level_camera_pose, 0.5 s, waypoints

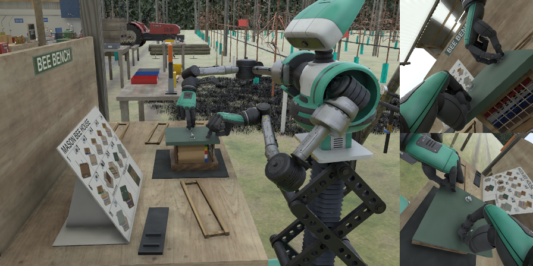R -35 411 1393, 0 100 0, -12 0 -99, 0, tips 12 39 123, 24 45 122, 11 62 126, -10 43 56, -22 41 51. L 39 421 1279, -62 74 -25, 77 64 -1, 0, tips 21 -44 80, 17 -51 125, 6 -44 75, -10 -40 66, -23 -38 60. Base. Camera 547, 0 30 95, 100 0 0
R491603598500600500488500401000t500500500i500500500m500500500r500500500l500500500 L510605570438574475577564499000t500500500i500500500m500500500r500500500l500500500 B500500500

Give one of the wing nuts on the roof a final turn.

R491603598500600500454500411000t509530485i496494497m494478488l500501500 L509607570439575475578563498000i501504498
